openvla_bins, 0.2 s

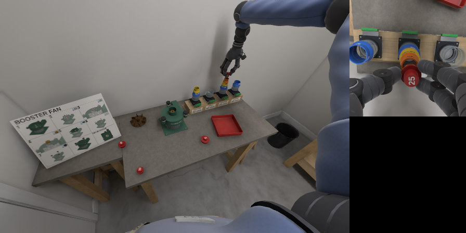R 384 -308 935, 0 68 73, -94 25 -24, 21, tips 0 -20 176, 15 23 178, -15 23 178. Base. Camera 1536, 0 -69 -73

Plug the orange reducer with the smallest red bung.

129 131 130 127 125 131 9 128 128 128 128 128 128 128 128 128 128 128 128
